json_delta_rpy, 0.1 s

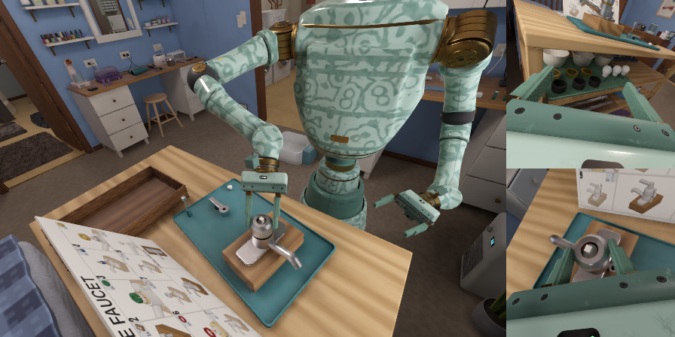R 564 -91 130, 71 23 -67, 31 -95 0, 53. L 270 210 -26, 74 -67 -7, -67 -74 6, 110. Base. Camera 867 89 567, -67 -42 -61, -47 88 -8

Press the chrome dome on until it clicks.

{"right": {"position": {"x": 0.0, "y": 0.0, "z": -2.5}, "grip": 0.43}}
